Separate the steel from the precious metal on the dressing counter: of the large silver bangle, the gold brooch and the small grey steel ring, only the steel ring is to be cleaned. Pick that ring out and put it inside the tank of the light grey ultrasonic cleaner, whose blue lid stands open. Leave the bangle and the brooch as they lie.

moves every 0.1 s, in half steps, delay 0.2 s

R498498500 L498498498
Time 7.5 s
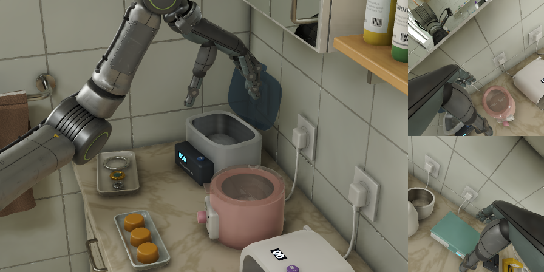C527 R589659323500600500594500533114t518487647i525624648m505625649r485625645l467623622e521667277 L507635556500600500406500467114t518513647i525376648m505376649r485375645l467377622e435650547

hold
Li501500500r500513501l500503501
Li502500500m501500500r500549492l502526508
R496498498 Li503500500m502500500r502570465l507563495
L496498500m503500500r503560437l509572462
Lm502500500r503529444l505546445
Ll502514455
Ll500498483
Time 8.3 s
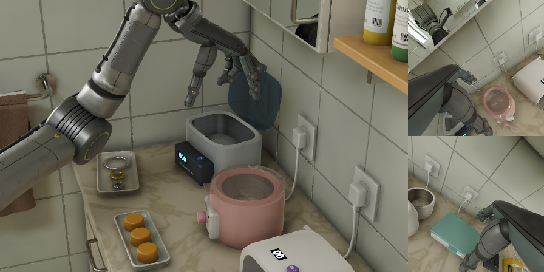C527 R589659323500600500594500533114t518487647i525624648m505625649r485625645l467623622e521667276 L507635556500600500406500467114t518513647i528376648m507376649r488451597l474451604e435650547

Li500501500r500500498l501500493
L490506505t500497501i500506501m500504500l501500497
L477518515t500493501i500509501m500507500
L456538533t500490501i500511500m500510500
L437554548500498500500t500489500i500511500m500511500
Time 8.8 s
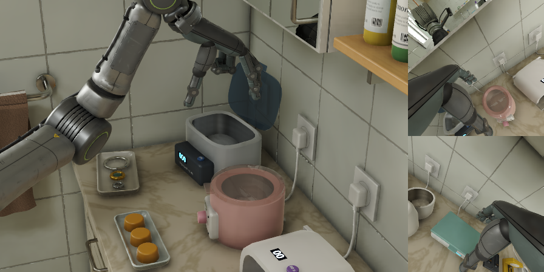C527 R589659323500600500594500533114t518487647i525624648m505625649r485625645l467623622e521667276 L507635556500600500406500467114t518512647i528378649m508376649r488453579l475454572e435650547

L421566559t500489500i500510500m500511500
L413574563498496498500t500489500i500510500m500511500
L410578567498496498500t500489500i500511500m500511500
L408580567500496500500t500489500i500511500m500511500
L410578567500496500500t500490500i500511500m500511500
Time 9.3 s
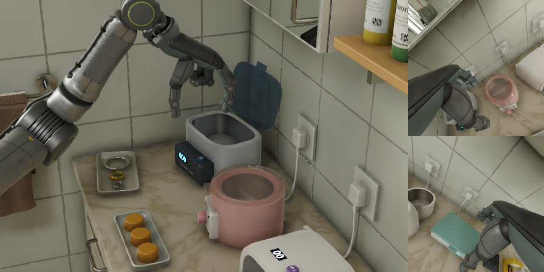C527 R589659323500600500594500533114t518487647i525624648m505625649r485625645l467623622e521667276 L495647566500600500406500466084t518496648i528396649m508393649r488453579l475454571e413655555

L411576563500496500500t500490500i500511500m500511500
L417572561t500490500i500510500m500511500
L421568557500496500500t500491500i500505500m500505500
L425564554t500492500i500503500m500505500
L427562552t500497500m500504500
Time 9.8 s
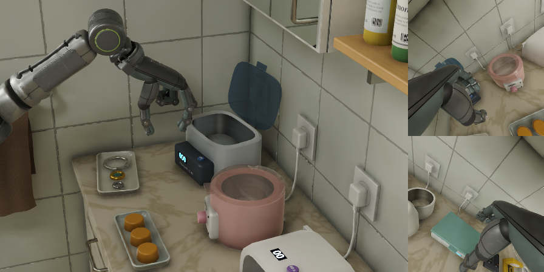C527 R589659323500600500594500533114t518487647i525624648m505625649r485625645l467623622e521667276 L476664581500600500407500463051t518480648i528413649m507410649r488453579l475454571e379653559

L431562550500496500500i500502500m500501500
L433564548i500501500m500501500
L436568544t500499500
L436570544502498498500m500502500
L438576542502496498500m500501500
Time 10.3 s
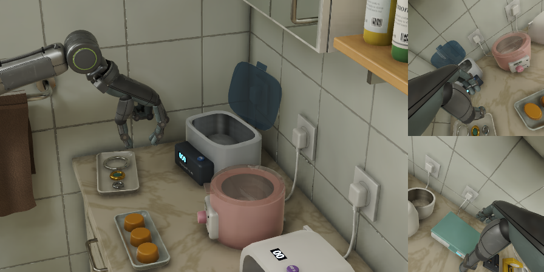C527 R589659323500600500594500533114t518487647i525624648m505625649r485625645l467623622e521667277 L460680593499600500408499461040t518474648i528417649m507415649r488453579l475454571e356637554

L440582541
L448578533500496500500
L459568524
L473546514
L484524505
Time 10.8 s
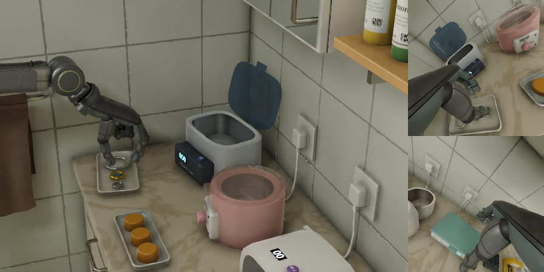C527 R589659323500600500594500533114t518487647i525624648m505625649r485625645l467623622e521667277 L449696602500600500409500459039t518473648i528417649m507416649r488453579l475454571e351632552

hold
hold
hold
hold
hold
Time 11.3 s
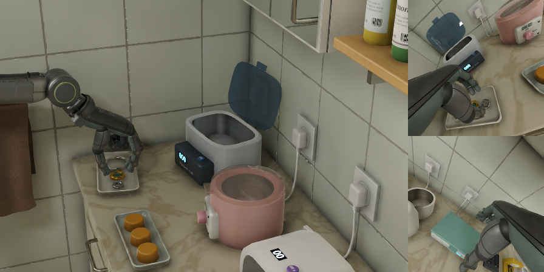C527 R589659323500600500594500533114t518487647i525624648m505625649r485625645l467623622e521667277 L446703604500600500409500459039t518473648i528417649m507416649r488453579l475454571e349636552

hold
hold
L496494494
L496492494
hold
L496494494
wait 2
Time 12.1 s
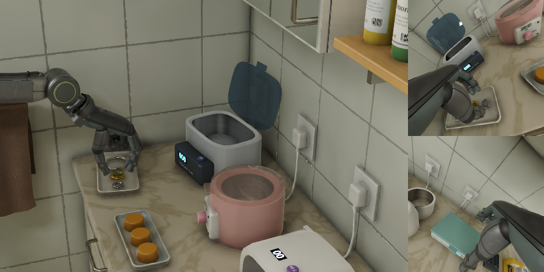C527 R589659323500600500594500533114t518487647i525624648m505625649r485625645l467623622e521667277 L446702604500600500409500459039t518473648i528417649m507416649r488453579l475454571e349635552

hold
L496512496
L496526494
L496540492
L496540494
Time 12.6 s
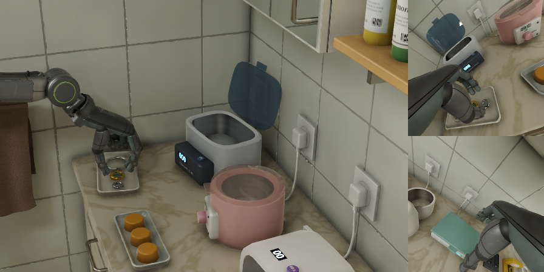C527 R589659323500600500594500533114t518487647i525624648m505625649r485625645l467623622e521667277 L446702604500600500409500459039t518473648i528417649m507416649r488453579l475454571e349635552

L496536496
L498528496
L498518496
hold
Lt500499500
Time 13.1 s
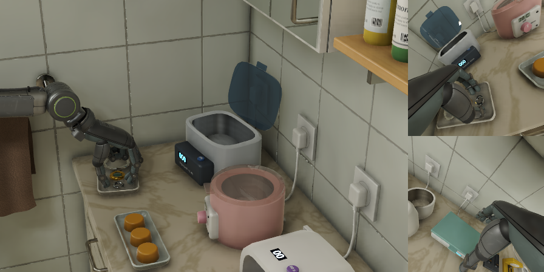C527 R589659323500600500594500533114t518487647i525624648m505625649r485625645l467623622e521667277 L446711603500600500409500459039t518473648i528417649m507416649r488453579l475454571e348644553

Lt500498500i500502500m500502500
Lt500495500i500506500m500505500
Lt500494500
Li500506500m500505500
Lt500494500i500506500m500505500
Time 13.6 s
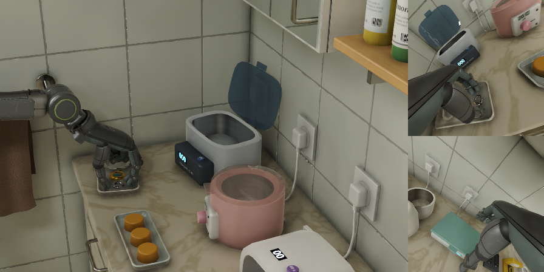C527 R589659323500600500594500533114t518487647i525624648m505625649r485625645l467623622e521667277 L446712603500600500409500459036t518472648i528418649m507418649r488453579l475454571e348646553

Lt500494500i500506500m500505500
Lt500494500i500506500m500505500
Lt500498500i500506500m500505500
Lt501491498i500504499m500503499r500499499l500500499
Lt502478493i498508496m500508496r500500497l500500497
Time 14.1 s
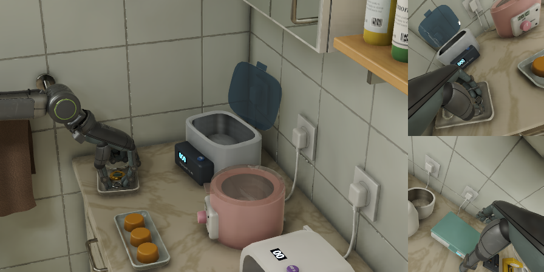C527 R589659323500600500594500533114t518487647i525624648m505625649r485625645l467623622e521667277 L446712603500600500409500459024t518468649i528427650m507425649r488453579l475454571e348646553

Lt503466488i497512494m499513493r500500496l501500497
Lt503466487i497514494m499514493l501499497
Lt502474491i498511497r500500496l501499497
Li499509497m500513494l501499497
L496506498500500500500t503477491m500514494r500500497l500499497
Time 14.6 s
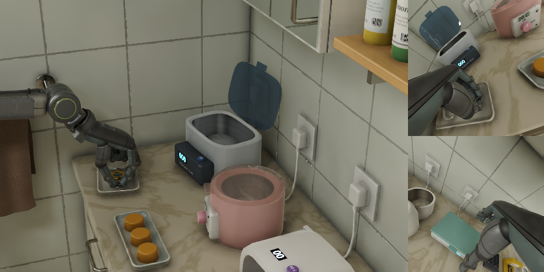C527 R589659322500600500594500533114t518487647i525624648m505625649r485625645l467623622e521667277 L446711603500600500409500459010t518458646i527434647m507426649r488453575l475453568e348645553

Lr500499497l500500497
Lt504475490i498508497r500499497l500500497
hold
Lm500515494r500499497l500499498
L494500498
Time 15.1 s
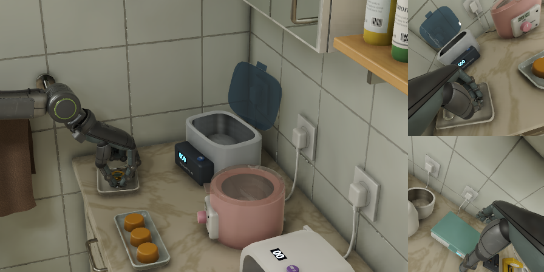C527 R589659323500600500594500533114t518487647i525624648m505625649r485625645l467623622e521667277 L446711603500600500409500459009t517458646i528436647m507426649r488452571l475452563e348645553

L494486500
L498468500500496500500i498509496m499515493r499498499l500499499
L504446502502490500500
L512422501504484498500
L518402503504478498500
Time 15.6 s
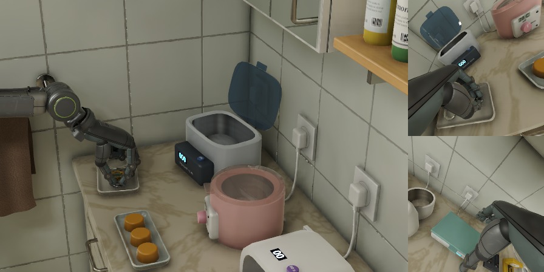C527 R589659323500600500594500533114t518487647i525624648m505625649r485625645l467623622e521667277 L446709603500600500409500458008t516457646i528436647m507426649r488450567l474451561e349640553

L524400505504476496500
L529414508504476496500
L531432510502480498500
L531444510502482498500
L535450512502482498500
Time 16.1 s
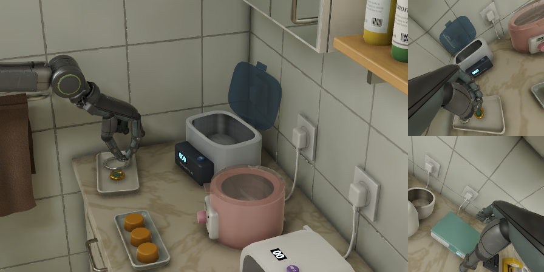C527 R589659323500600500594500533114t518487647i525624648m505625649r485625645l467623622e521667277 L451690605502600503417503444008t516457646i528436647m507426649r488450567l474451561e352632552

L541460514504484498500
L549468515504484498500
L555474517504484498500
L561478521502482498500
L574484526504478498500
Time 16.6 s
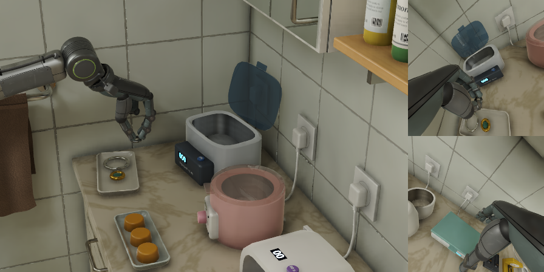C527 R589659323500600500594500533114t518487647i525624648m505625649r485625645l467623622e521667277 L459682608503600504424505435008t516457646i528436647m507426649r488450567l474451561e360646556

L586490529504476498500
L600494534506472498500
L612498538506470496500
L621500541506468496500
L625504543506466496500
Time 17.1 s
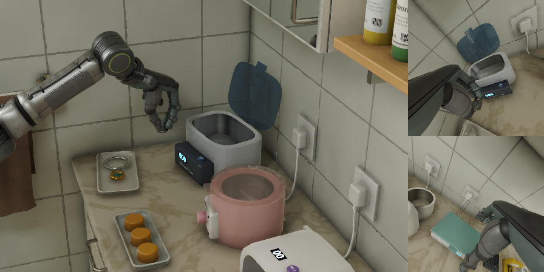C527 R589659323500600500594500533114t518487647i525624648m505625649r485625645l467623622e521667277 L476679615504600506436508423008t516457646i528436647m507426649r488450567l474451561e387664558

L621508541508466498500
L612510538508468498500
L592512531508474498500
L571510524508480498500
L543508516
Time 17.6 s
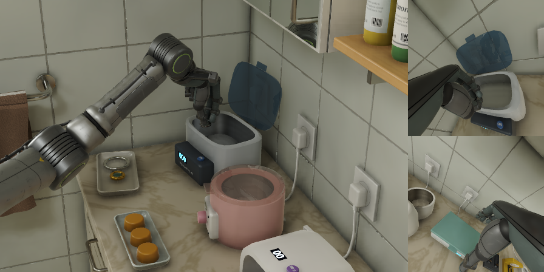C527 R589659323500600500594500533114t518487647i525624648m505625649r485625645l467623622e521667276 L502680625505599509457511410008t516457646i528436647m507426649r488450567l474451561e425666550

L521504509506494500500
hold
hold
hold
L496500498
